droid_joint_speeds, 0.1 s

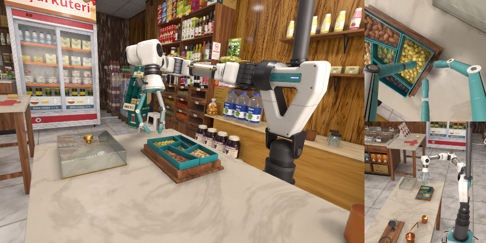R joints 105 60 -95 100 -76 85 -52, 521 -211 80, -1 21 -98, 3 -98 -21, 40, tips 0 -26 199, 23 14 200, -22 13 200. Torso joints 271. Base. Camera 801 405 277, -52 -82 -23, -85 53 6

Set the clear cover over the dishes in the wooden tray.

[0.17, -0.53, -0.21, -0.83, -0.05, 0.18, -0.33, 0.77, 0.000, 0.000, 0.000, 0.000, 0.000, 0.000, 0.000, 0.000, 0.000, 0.000, 0.000, 0.000, 0.00]
